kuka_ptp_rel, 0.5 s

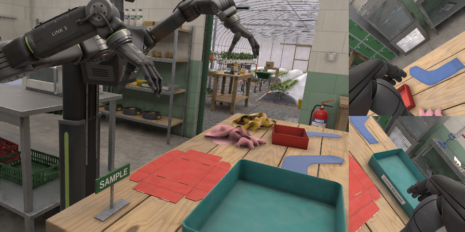R joints -58 64 85 126 86 -81 10, 338 -467 283, 0 0 -100, 100 0 0, 81, tips 13 -10 103, 18 89 104, 3 90 105, -11 90 102, -24 88 86. L joints 131 11 -115 82 98 -67 68, 575 -8 390, 0 0 -100, -100 0 0, 81, tips 13 10 103, 18 -89 104, 3 -90 105, -11 -90 102, -24 -88 86. Torso joints 746. Base. Camera 583 -1143 394, -21 95 -23, 97 23 8

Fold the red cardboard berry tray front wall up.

R: PTP_REL {A1 0.11, A2 -0.73, A3 0.14, A4 -0.37, A5 0.36, A6 -0.01, A7 -1.02}
L: PTP_REL {A1 0.38, A2 -0.56, A3 0.14, A4 0.11, A5 0.11, A6 -0.32, A7 0.50}
SET_base({forward -8.9, left -16.0, turn_left -3.11})
